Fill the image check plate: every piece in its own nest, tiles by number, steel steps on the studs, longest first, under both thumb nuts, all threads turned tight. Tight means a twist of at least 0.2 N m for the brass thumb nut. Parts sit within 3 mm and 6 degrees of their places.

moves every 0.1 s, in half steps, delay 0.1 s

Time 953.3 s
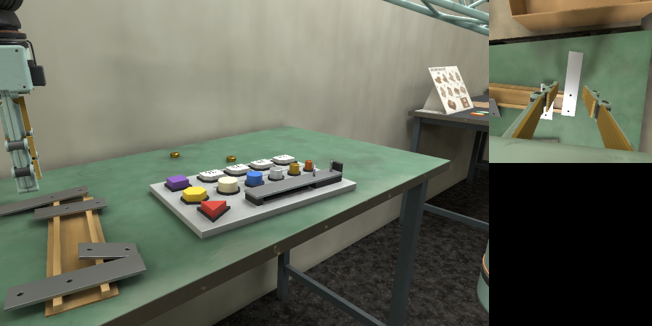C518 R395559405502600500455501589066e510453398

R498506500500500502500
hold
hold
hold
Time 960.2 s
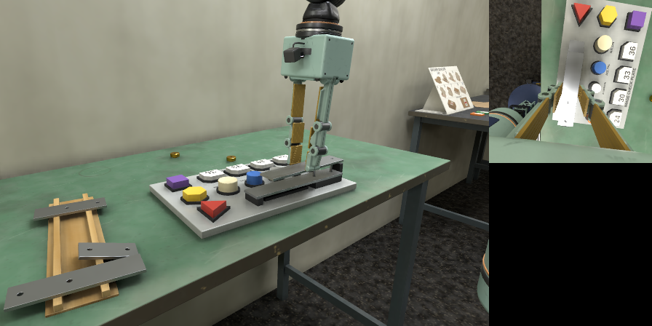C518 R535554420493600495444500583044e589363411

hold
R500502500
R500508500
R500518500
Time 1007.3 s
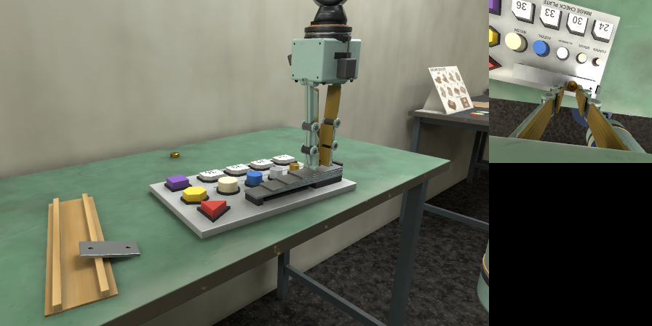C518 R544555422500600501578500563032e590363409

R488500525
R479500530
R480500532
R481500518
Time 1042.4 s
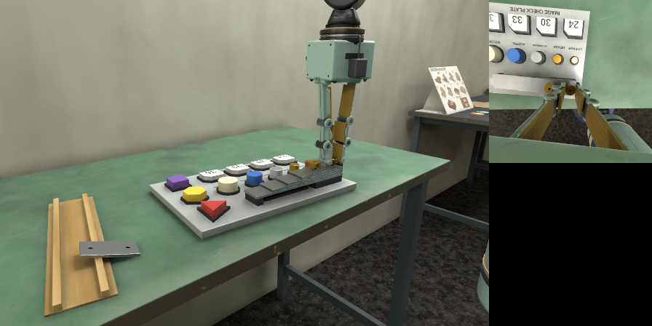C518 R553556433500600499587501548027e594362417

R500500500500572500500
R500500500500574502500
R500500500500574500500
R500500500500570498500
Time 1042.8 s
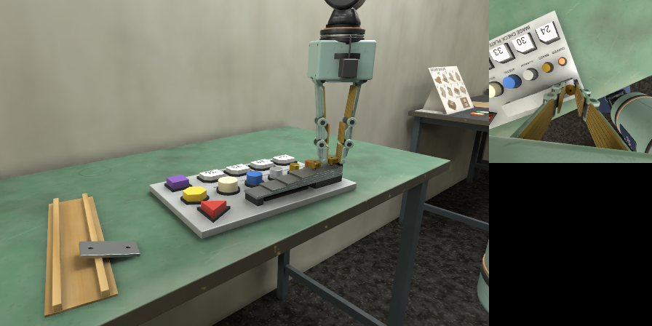C518 R553556433499600500600501501027e594362417

R500500500500552498500
R500500500500534502500
R498500498500518502500
R498500500
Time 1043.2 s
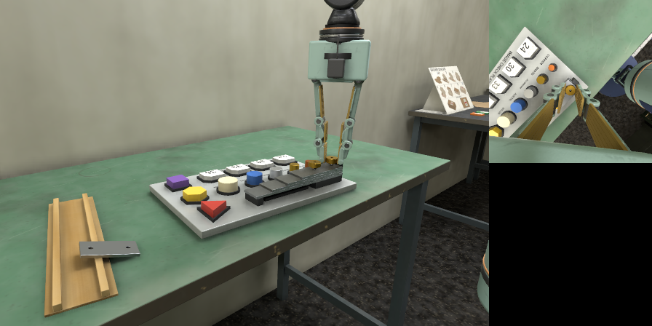C518 R553556433500600500593500462027e594362417

hold
hold
R498500500500514500500
R498500500500528500500
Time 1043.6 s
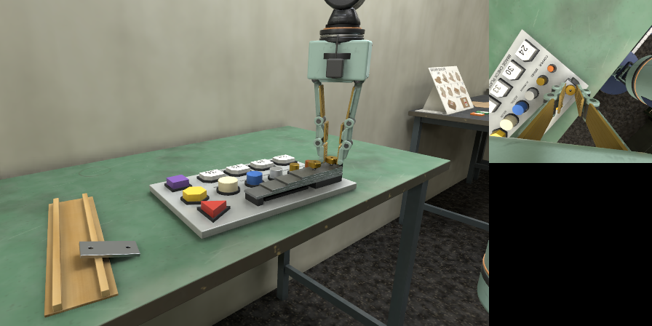C518 R553556433500600500591500460027e594362417

R498500500500534500500
R498500500500532500500
R498500500500522502500
hold
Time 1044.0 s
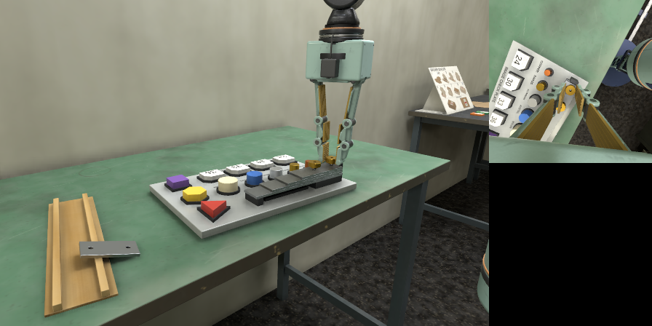C518 R553556433501600500581499441027e594362417

hold
R498500500500510500500
R498500500500518500500
R500500500500522500500
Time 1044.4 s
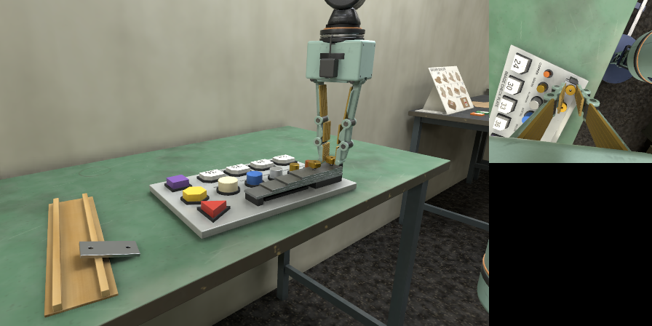C518 R553556433500600500577500436027e594362417

R500500500500520500500
R500500500500514500500
hold
hold
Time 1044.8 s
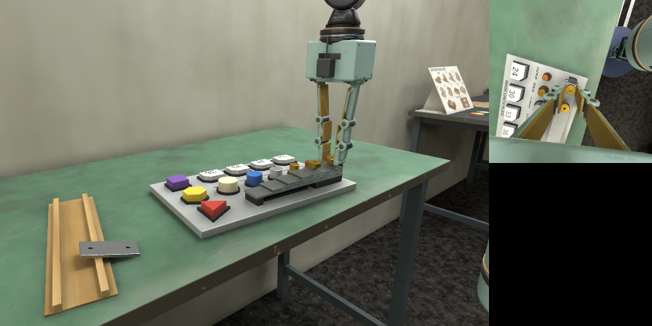C518 R553556433500600500568500427027e594362417

R500500500500500500512
hold
hold
hold
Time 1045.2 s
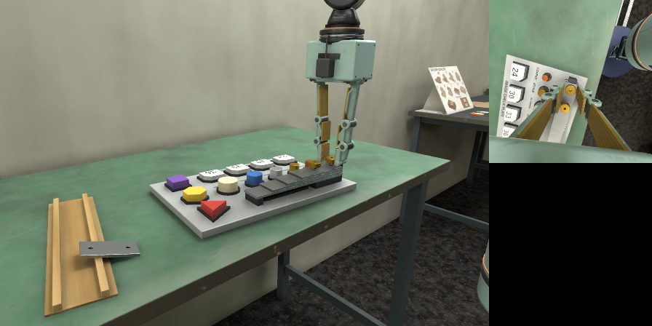C518 R553556433500600500568500426039e594362417

R500498500
R500490500
R498480500500498500500
R493470495500488500500
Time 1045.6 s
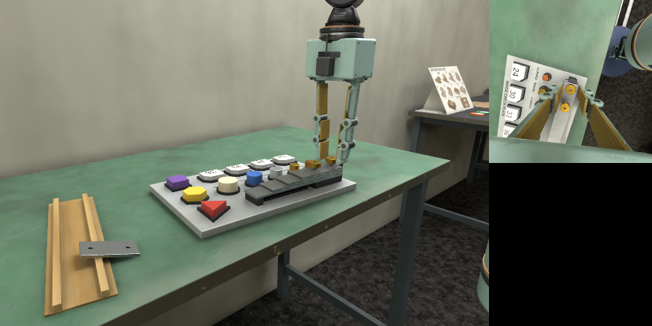C518 R553555433500600500568500426039e595361416

R486468490500476500500
R474476482500458500500
R465488478500444500500
R461496475500440500500
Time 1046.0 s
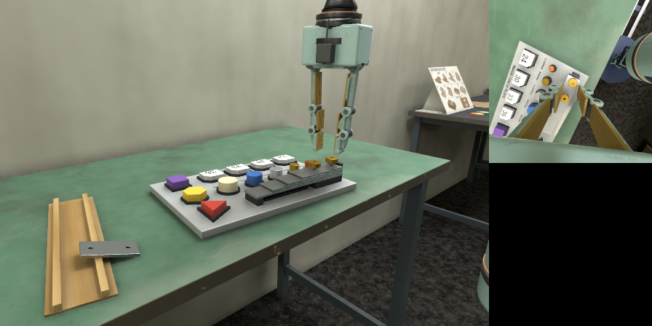C518 R549549430500600500583500444039e599359413

R465500476500442500500
R474512482498456500500
R484526489498474500500
R491532496498486500500
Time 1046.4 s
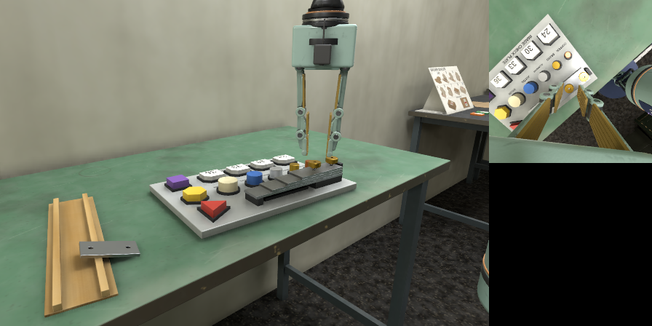C518 R542550426501600500598499478039e595360410

R497530496
R500520500498498502500
R500510500
hold
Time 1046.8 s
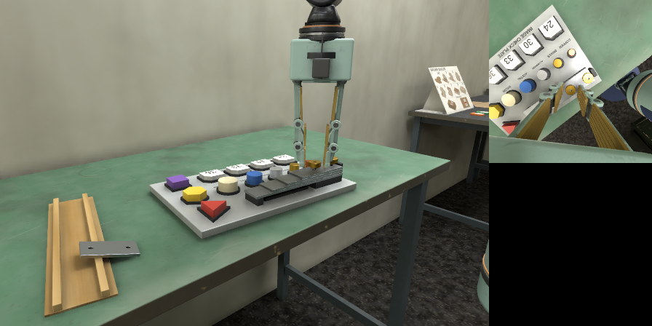C518 R542556425500600500599500483039e588364411

R500500498
hold
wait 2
R500500500500500500475
hold
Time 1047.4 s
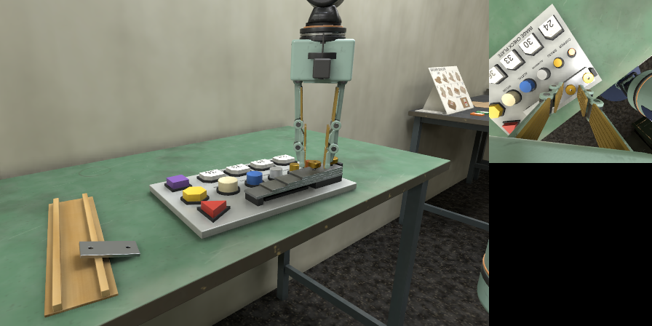C518 R542556425500600500599500483039e588364411

hold
hold
hold
hold
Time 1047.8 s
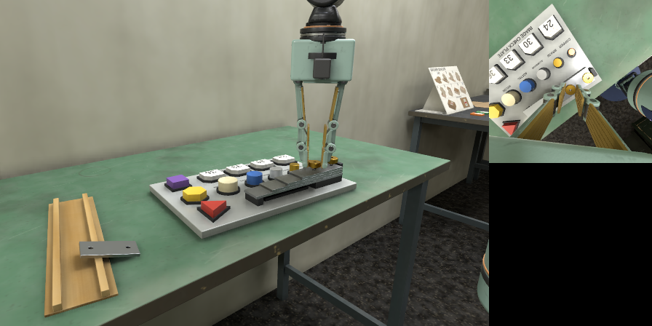C518 R542556425500600500599500483027e588364411

R498500500500506500500
R498500500500516500500
R500500500500534500500
R500500500500554500500
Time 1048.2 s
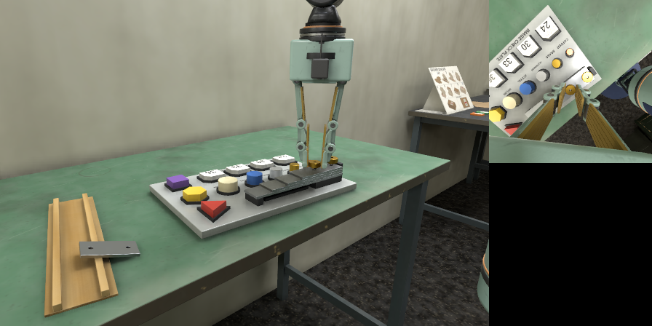C518 R542556425500600499597499475027e588364412

R500500500500568500500
R500500500500572500500
R500500500500574500500
R500500500500574500500
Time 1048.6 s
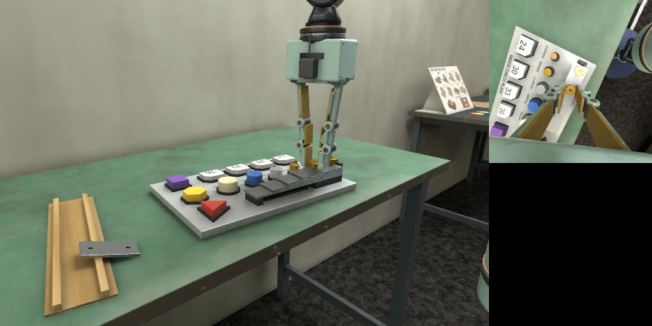C518 R542556425500600500573500432028e588364412

R500500500500562500500
R500500500500542500500
R500500500500526500500
hold
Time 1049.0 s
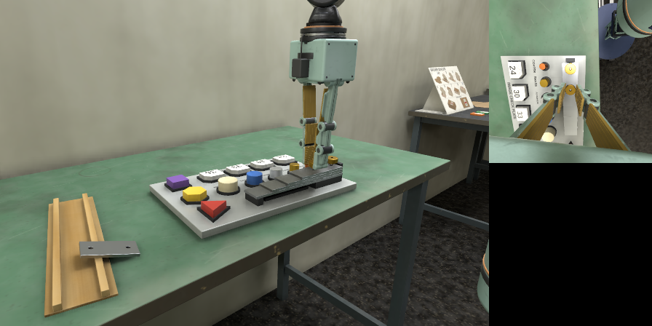C518 R542556425500600500541500409027e588364412

hold
hold
R500500500500516500500
R500500500500530500500
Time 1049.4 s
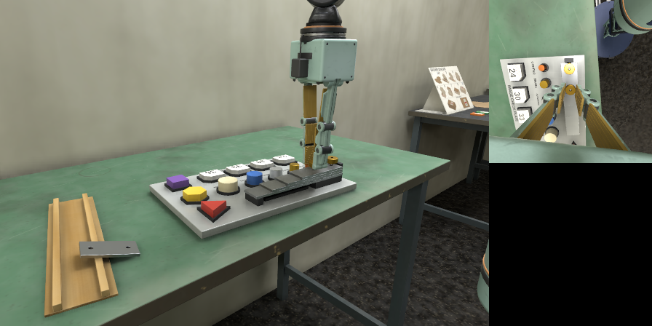C518 R542556425500600500538500408027e588364412

R500500500500534500500
R500500500500532500500
R500500500500522500500
hold
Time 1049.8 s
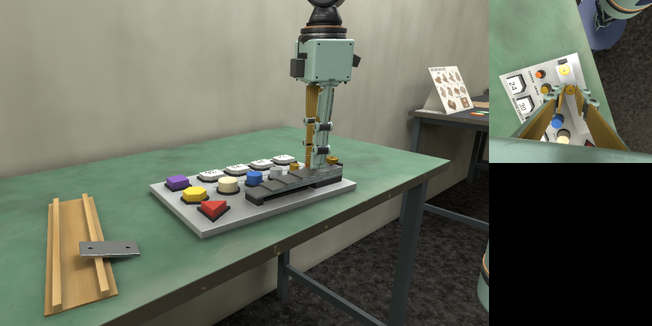C518 R542556425500600500515500401027e588364411

hold
R500500500500500500522
hold
hold
hold
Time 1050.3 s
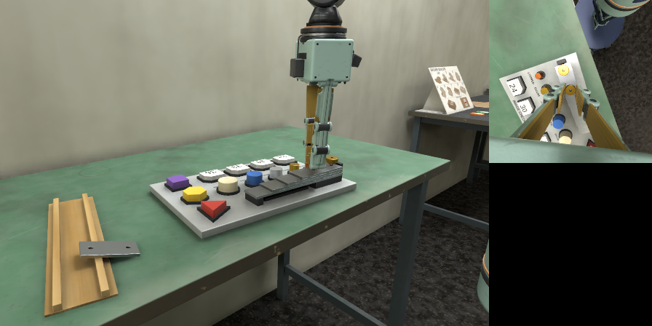C518 R542556425500600500514500401032e588364411

hold
hold
hold
R500494500
R500484500
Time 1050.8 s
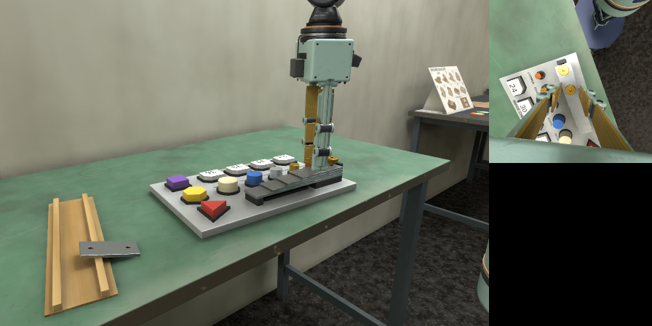C518 R542556425500600500514500401049e588364411

R500466500
R500450500
R500434500
R500428500
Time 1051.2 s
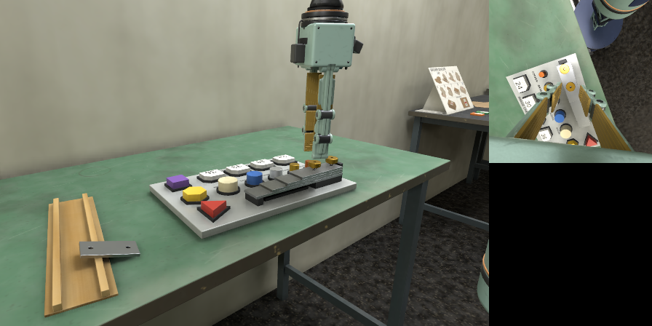C518 R542547425499600500514500401049e595360409

R500428500
R500432500
R500448500
R500466500
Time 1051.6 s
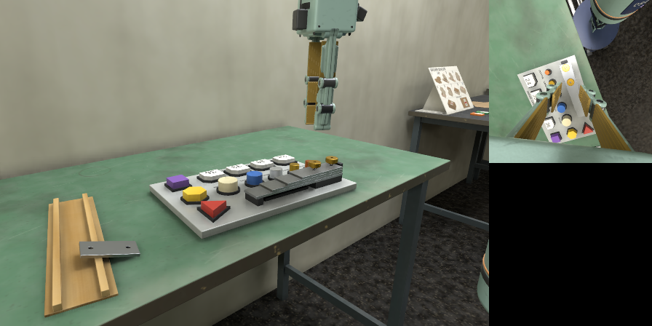C518 R542532425499600500514500401049e609354405

R498482500
R500492500
hold
R500500500
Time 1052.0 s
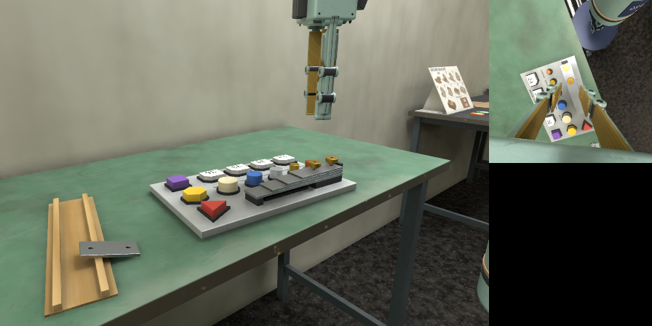C518 R542528425499600500514500401049e613352404

hold
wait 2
R500506500500500500489
R500514500
R500534500
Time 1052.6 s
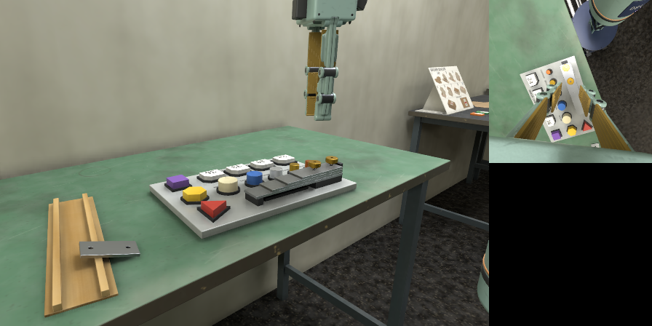C518 R542529425500600500514500401046e613352404

R500552500
R500566500
R502572500
R502572500
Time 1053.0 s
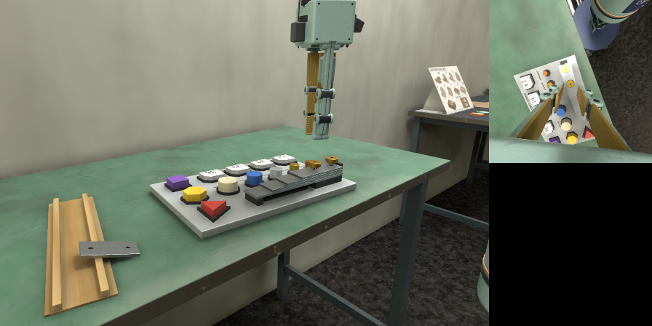C518 R542541425500600500514499401038e604356407

R500568500
R500552500
R500534500
R502516500
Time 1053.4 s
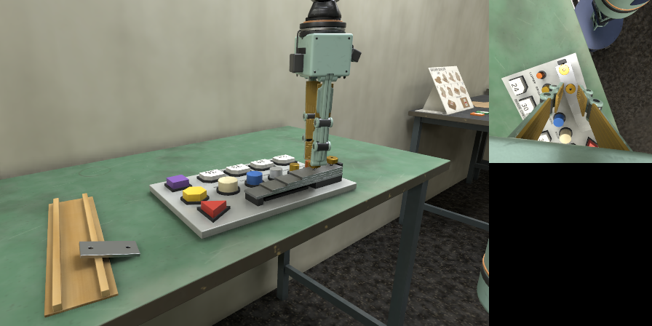C518 R542554425500600499514499401038e591362411

R500508500
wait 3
R500500500500500500476
hold
hold
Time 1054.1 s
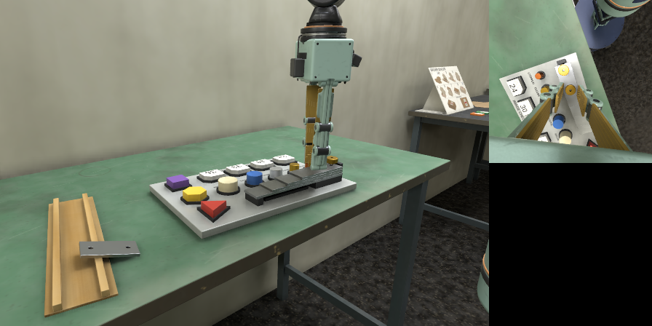C518 R542556425500600500514500401038e589364411

hold
hold
hold
R500500500500496500500
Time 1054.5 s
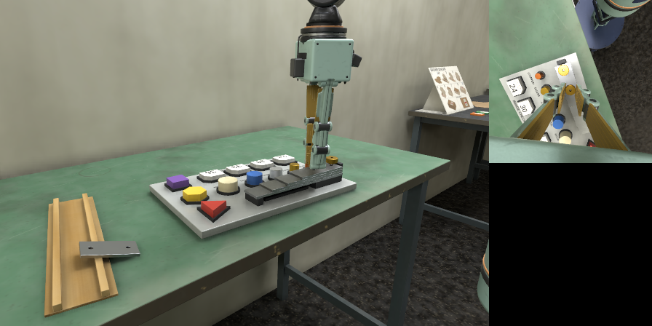C518 R542556425500600500514500401027e589364411

R500500500500490500500
R498500500500478500500
R498500500500462500500
R498500500500460500500
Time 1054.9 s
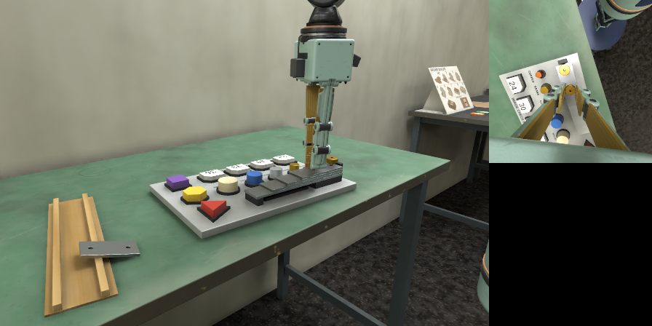C518 R542556425500600500521500402027e588364412

R500500500500470500500
R500500500500482500500
hold
hold
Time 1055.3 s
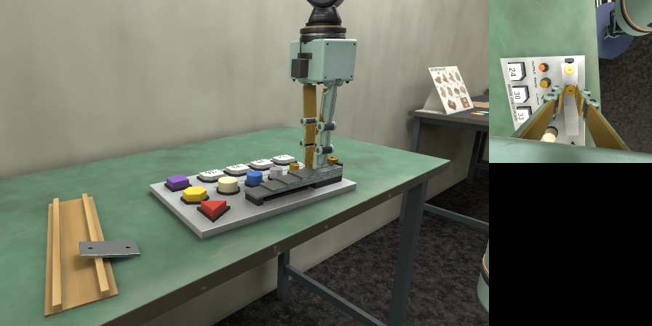C518 R542556425500600500542500409027e588364411

R500500500500486500500
R500500500500470500500
R500500500500448500500
R500500500500430500500
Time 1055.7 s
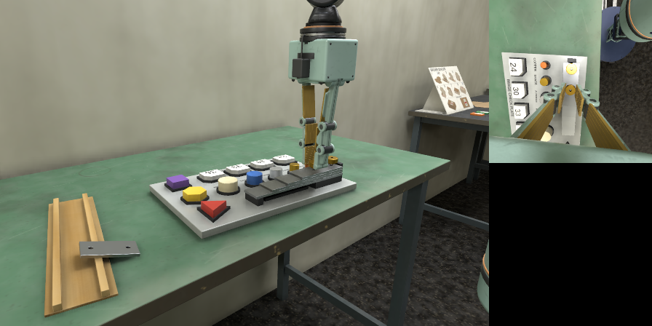C518 R542556425500600500551500414026e588364411

R500500500500422500500
R500500500500422500500
R500500500500420500500
R500500500500420502500
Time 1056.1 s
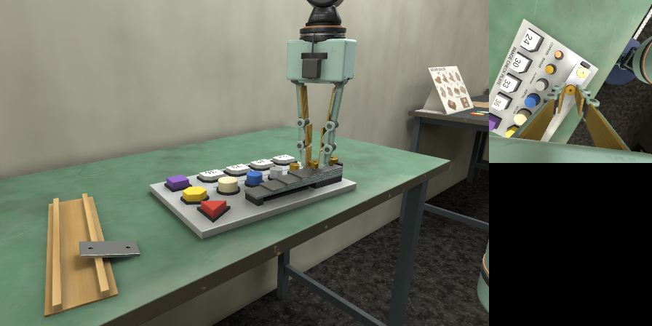C518 R542556425500600500589500454026e588364411

R500500500500420502500
R500500500500420500500
R500500500500422500500
R500500500500426500500
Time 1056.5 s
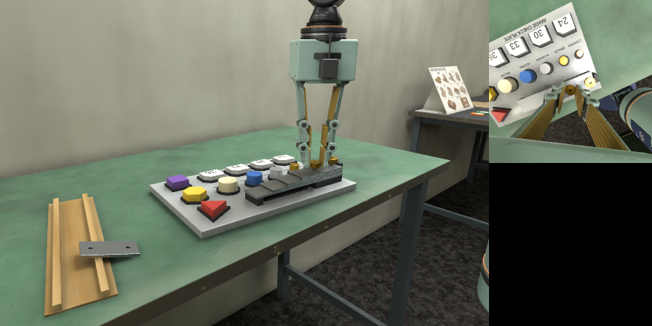C518 R542556425500600500599500513027e588364411

R500500500500442500500
R500500500500460500500
R500500500500480500500
hold
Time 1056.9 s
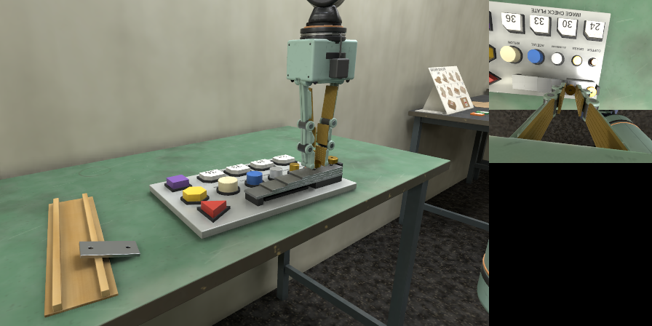C518 R542556425500600499584500554026e588364412

hold
R500500500500500500510
R500500500500500500506
hold
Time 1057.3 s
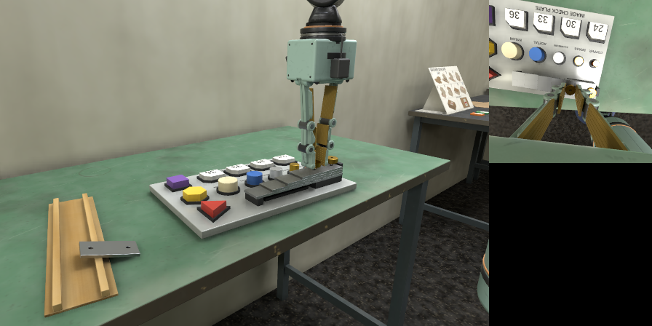C518 R542556425500600500582500557026e588364412

hold
R498500502
R490500514
R484500523
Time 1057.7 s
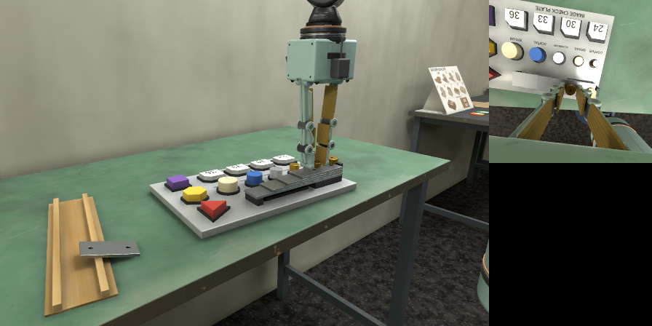C518 R542556425500600500583500556033e588364412

R492500520
R506500509
R515500493
R520500478
